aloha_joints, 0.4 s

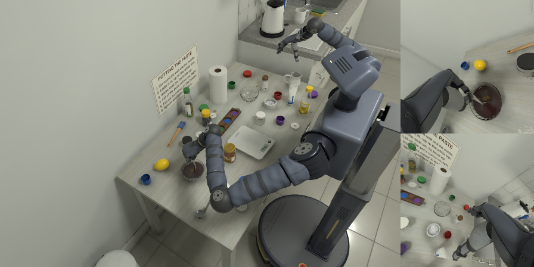R joints 16 80 16 119 73 -93 36, 440 -440 1108, 0 0 -100, 98 -21 0, 96, tips 15 -12 123, 21 106 124, 4 106 125, -13 107 122, -28 104 102. L joints 55 47 -62 107 29 -96 86, 569 278 890, 2 2 -100, -78 -62 -3, 0, tips 16 -39 123, 17 -50 125, 7 -45 63, -10 -43 56, -22 -42 51. Torso joints 678. Base. Camera -18 872 1957, 45 -51 -73, -80 -59 -7
[0.965, 0.818, -1.086, 1.860, 0.507, -1.682, 1.500, 0.00, 0.016, -0.039, 0.123, 0.017, -0.050, 0.125, 0.007, -0.045, 0.063, -0.010, -0.043, 0.056, -0.022, -0.042, 0.051, 0.275, 1.401, 0.280, 2.079, 1.280, -1.630, 0.620, 1.00, 0.015, -0.012, 0.123, 0.021, 0.106, 0.124, 0.004, 0.106, 0.125, -0.013, 0.107, 0.122, -0.028, 0.104, 0.102, 0.678, 0.000, 0.000, 0.000]

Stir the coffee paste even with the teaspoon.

[0.949, 0.823, -1.108, 1.867, 0.390, -1.636, 1.541, 0.00, 0.023, -0.069, 0.107, 0.023, -0.023, 0.110, 0.007, -0.045, 0.063, -0.010, -0.043, 0.056, -0.022, -0.042, 0.051, 0.274, 1.400, 0.280, 2.079, 1.280, -1.630, 0.619, 1.00, 0.015, -0.012, 0.123, 0.021, 0.106, 0.124, 0.004, 0.106, 0.125, -0.013, 0.107, 0.122, -0.028, 0.104, 0.102, 0.678, 0.000, 0.000, 0.000]
